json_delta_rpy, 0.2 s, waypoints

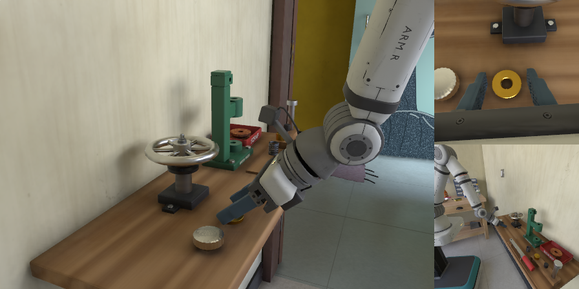R 591 -13 21, 69 31 -65, 41 -91 0, 53. Camera 214 382 314, 68 -66 -32, -69 -72 0

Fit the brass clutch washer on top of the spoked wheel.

{"arm": {"position": {"x": 0.0, "y": 0.0, "z": -4.0}, "rotation": {"roll": 0.5, "pitch": 0.3, "yaw": 0.4}}}
